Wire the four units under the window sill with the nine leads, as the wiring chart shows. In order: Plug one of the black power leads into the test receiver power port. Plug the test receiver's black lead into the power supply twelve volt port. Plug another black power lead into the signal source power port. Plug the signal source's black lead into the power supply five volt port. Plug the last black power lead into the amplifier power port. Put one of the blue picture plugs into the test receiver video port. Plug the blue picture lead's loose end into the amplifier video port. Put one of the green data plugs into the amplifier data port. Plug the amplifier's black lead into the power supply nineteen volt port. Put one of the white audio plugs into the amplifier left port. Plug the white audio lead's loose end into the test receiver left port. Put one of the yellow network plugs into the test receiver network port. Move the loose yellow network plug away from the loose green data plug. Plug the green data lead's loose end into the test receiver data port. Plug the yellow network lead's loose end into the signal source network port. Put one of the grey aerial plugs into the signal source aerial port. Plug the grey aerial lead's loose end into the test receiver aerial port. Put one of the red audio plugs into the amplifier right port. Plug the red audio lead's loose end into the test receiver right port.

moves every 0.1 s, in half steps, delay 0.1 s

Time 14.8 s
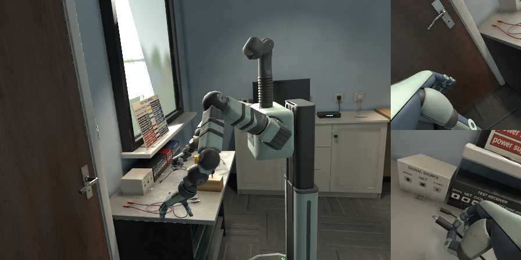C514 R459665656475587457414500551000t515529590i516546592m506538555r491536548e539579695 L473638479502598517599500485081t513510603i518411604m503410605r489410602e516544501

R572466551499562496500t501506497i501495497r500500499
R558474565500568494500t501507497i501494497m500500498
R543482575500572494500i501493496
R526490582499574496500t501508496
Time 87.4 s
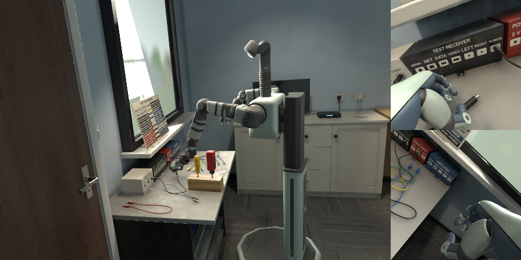C514 R545637789495599484405500531009t515524590i514555592m505537562r492534556e637576774 L455679678495587550599500511010t514477590i514445591m505464562r492466556e508573654

L506516493501478502500t500498499i500503499m500499500
L502518499501486502500t500501501i500499501m500500501r500500501
L499520503i500499501
L500522504
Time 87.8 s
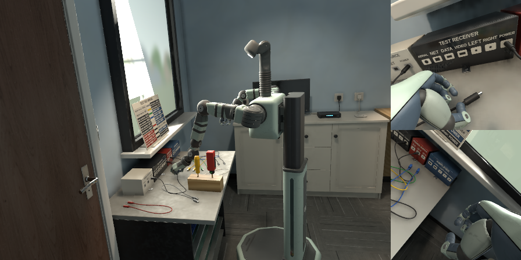C514 R545637789495599484405500531009t515524590i514555592m505537562r492534556e637576774 L456683677487586549597500525008t514475590i515446591m505463562r492466555e508577655

hold
hold
hold
hold
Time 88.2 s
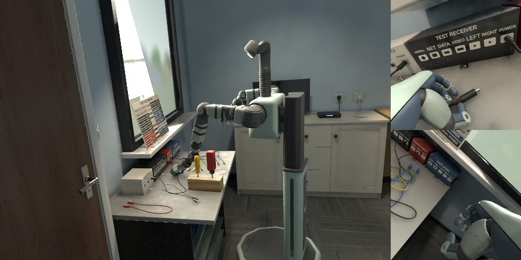C514 R545637789495599484405500531009t515524590i514555592m505537562r492534556e637576774 L455685678487586549597500525009t514476591i515446592m505464562r492466556e507578655

L499500498
L499502498
L501504497
hold
L501502497
